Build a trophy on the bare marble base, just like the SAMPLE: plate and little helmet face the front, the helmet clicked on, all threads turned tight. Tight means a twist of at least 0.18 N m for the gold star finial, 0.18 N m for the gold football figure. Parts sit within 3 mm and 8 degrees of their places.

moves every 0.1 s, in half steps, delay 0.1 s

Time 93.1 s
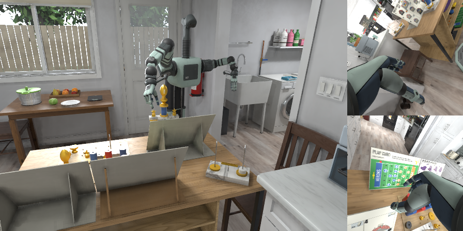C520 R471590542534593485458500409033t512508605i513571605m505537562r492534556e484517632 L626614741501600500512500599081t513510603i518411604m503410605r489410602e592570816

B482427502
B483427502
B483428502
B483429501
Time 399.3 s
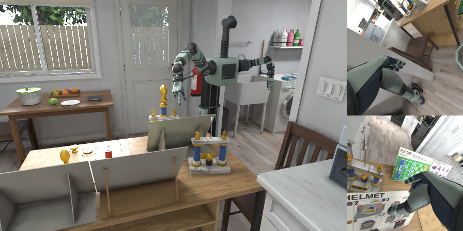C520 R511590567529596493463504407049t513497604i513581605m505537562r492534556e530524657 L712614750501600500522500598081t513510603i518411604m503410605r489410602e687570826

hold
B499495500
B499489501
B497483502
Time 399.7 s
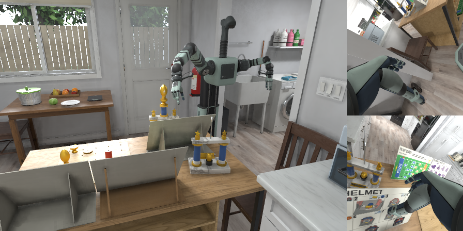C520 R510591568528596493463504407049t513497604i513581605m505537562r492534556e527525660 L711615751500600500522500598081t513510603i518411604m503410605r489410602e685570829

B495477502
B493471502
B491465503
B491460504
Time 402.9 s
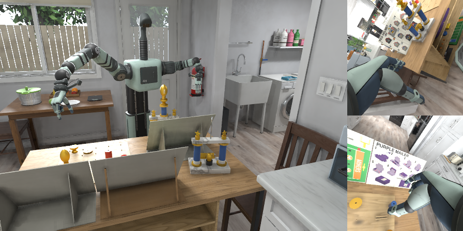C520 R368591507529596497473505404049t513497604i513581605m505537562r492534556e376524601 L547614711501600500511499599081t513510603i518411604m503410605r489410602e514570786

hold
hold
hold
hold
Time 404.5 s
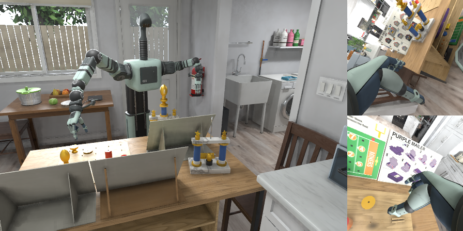C520 R384621509532595495476503403049t513497604i513581605m505537562r492534556e379533594 L547614712501600500511500599081t513510603i518411604m503410605r489410602e513570786

R530604505497496497500
R528604505497496497500
R523606505497498497500
R523606505497498497500
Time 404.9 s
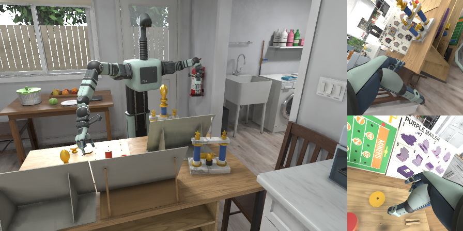C520 R390643509534594494478502402049t513497604i513581605m505537562r492534556e381548588 L547614712501600500511500599081t513510603i518411604m503410605r489410602e513570786

R523606505497498497500
R523598505497498497500
R513564504
R505522504
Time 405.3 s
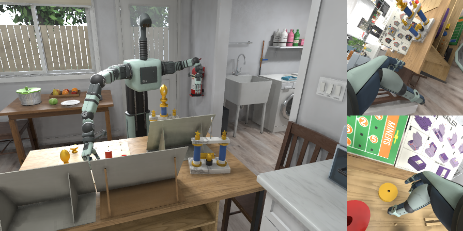C520 R395665510536593493479501402049t513497604i513581605m505537562r492534556e385567585 L547614712501600500511500599081t513510603i518411604m503410605r489410602e513570786

hold
hold
R516512488
R531528476t500503500i500498500
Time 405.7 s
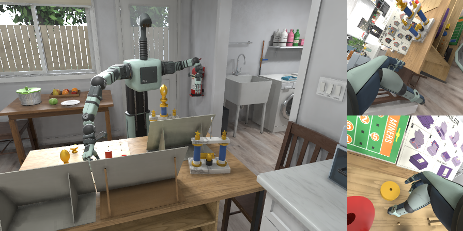C520 R396666510536593492479500402049t513497604i513581605m505537562r492534556e385570585 L547614712501600500511500599081t513510603i518411604m503410605r489410602e512570786

R530538478t500506500i500495500
R519534487i500495500
R508522496498500499500t500505500i500495500
Rt500505500i500495500
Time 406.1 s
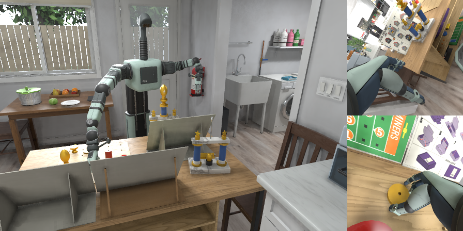C520 R401673506536593493479500402041t513503604i513577605m505537562r492534556e390581586 L547614712501600500511499599081t513510603i518411604m503410605r489410602e513570786

R497500501t500505500i500495500
R499500502i500495500
Rt500504500i500495500
Rt500501500i500498500
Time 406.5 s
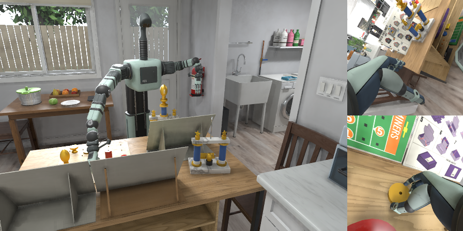C520 R401674506537593492479500402035t513507604i513572605m505537562r492534556e390584586 L547614712501600500511500599081t513510603i518411604m503410605r489410602e512570786

Rt500506500i500493500m500500499r500500499
Rt500511500i500488500m500500497r500500497
R499494502t501513499i501487499
R497470501t500514499i501486499m500500497
R498442499500498500500m500500497r500500498
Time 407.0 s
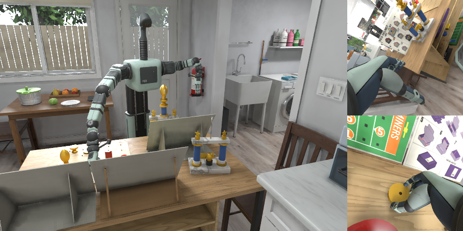C520 R401673506537593492479500402033t513508605i513570606m505537560r492534553e390583586 L547614712501600500511500599081t513510603i518411604m503410605r489410602e513570786

R499412497500496500500r500500498
R499396496500492500500t501514499m500500497r500500498
R501388492500490500500
R501386492502490501500m500500498r500500498
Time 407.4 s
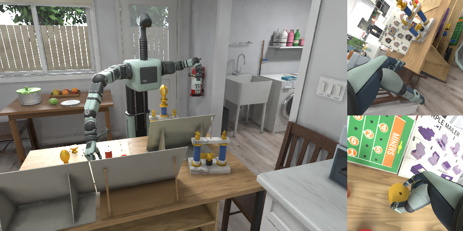C520 R401655505537593493483499401032t512508605i513570606m505537556r492534551e388566584 L547614712501600500511500599081t513510603i518411604m503410605r489410602e512570786

R501386490502490501500m500500498
R501386490500488500500
R502388488500488500500m500501498r500501498
R502388488500490500500
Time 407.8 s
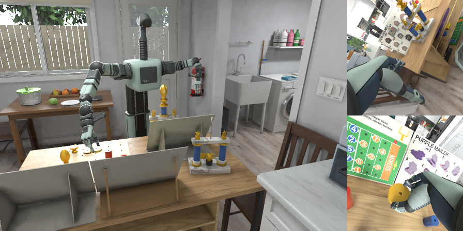C520 R401631502537593496491499400028t513511605i513567605m505537554r492534549e385549587 L547614712501600500511500599081t513510603i518411604m503410605r489410602e512570786

R500386485500490500500t501512498i501488498
R500386485502490501500t500510498i501490498m500500499r500501499
R500408487502490501500t499497501i499502501m500499509r500499508
R500452494t499497502i499502502
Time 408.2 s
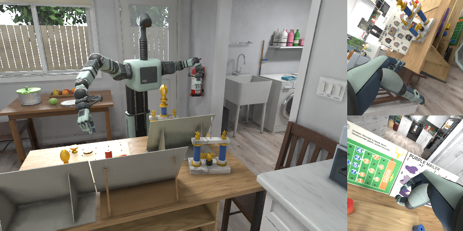C520 R401608499536593499499500400004t514527603i514550603m505538553r492535548e384538590 L547614712501600500511500599081t513510603i518411604m503410605r489410602e513570786

Rt499499502i499502502
R499500502i500497500
Rt500506500i500495500
Rt500506500i500495500
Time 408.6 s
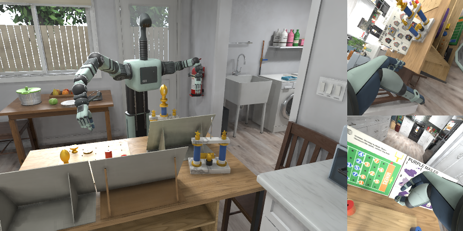C520 R401605499536593500500500400007t513525605i513553605m505537562r492534556e383537591 L547614712501600500511500599081t513510603i518411604m503410605r489410602e513570786

Rt500506500i500495500
Rt500505500i501494500
Rt500505500i501495500
Rt500505500i501495500
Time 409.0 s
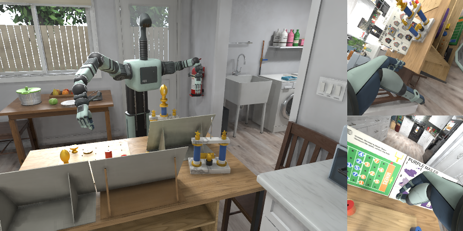C520 R401605499536593500500500400000t513531605i514547606m505537562r492534556e383537591 L547614712501600500511500599081t513510603i518411604m503410605r489410602e513570786

hold
Rt500506498i501493498r500500499
Rt501512495i502487495m500500497r500500497
Rt501512495i502487495
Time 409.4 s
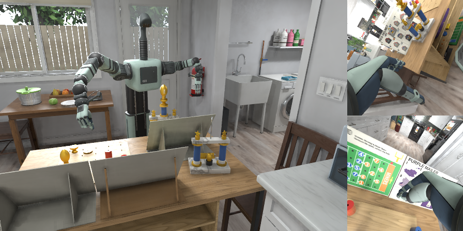C520 R401605499536593500500500400000t513535605i514543606m505537562r492534555e383537591 L547614712501600500511500599081t513510603i518411604m503410605r489410602e513570786

Rt500505498i500494498
Rt501505499i500495498m500500497r500500498
Rt501504498r500500498
R505500510500498500500t501504499i501497499
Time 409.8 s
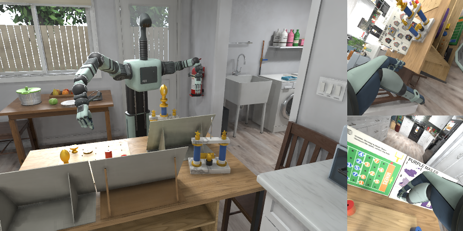C520 R401605499536593500500500400000t512534605i514542605m505537558r492534552e383537591 L547614712501600500511500599081t513510603i518411604m503410605r489410602e513570786

R533504536500492500500t500494500i499509502m500500501r499500500
R560512561500486500500t500475501i498526503m500500504r500500503
R571528573500484500500t500465500i498540501m500500505r500500504
R569544572500484500500t500469499i499534499
